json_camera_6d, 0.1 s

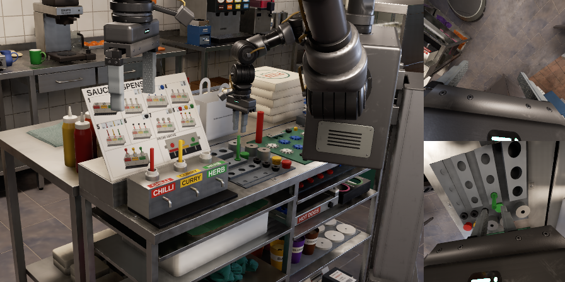R 104 -49 1905, -4 94 34, -69 -27 67, 29. L -130 -79 850, -3 94 34, -30 32 -90, 110. Base. Camera 746, 3 -94 -34
{"right": {"position": [0.104, -0.049, 1.905], "rotation": [-0.725, 0.208, -0.656, -0.687, -0.273, 0.673], "gripper": 0.029}, "left": {"position": [-0.130, -0.079, 0.850], "rotation": [0.954, 0.133, -0.269, -0.298, 0.319, -0.900], "gripper": 0.110}, "base": [0.000, 0.000, 0.000]}

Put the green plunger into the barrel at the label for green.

{"right": {"position": [0.103, -0.049, 1.905], "rotation": [-0.725, 0.209, -0.656, -0.687, -0.273, 0.673], "gripper": 0.029}, "left": {"position": [-0.131, -0.078, 0.850], "rotation": [0.954, 0.133, -0.269, -0.298, 0.319, -0.900], "gripper": 0.110}, "base": [0.000, 0.000, 0.000]}
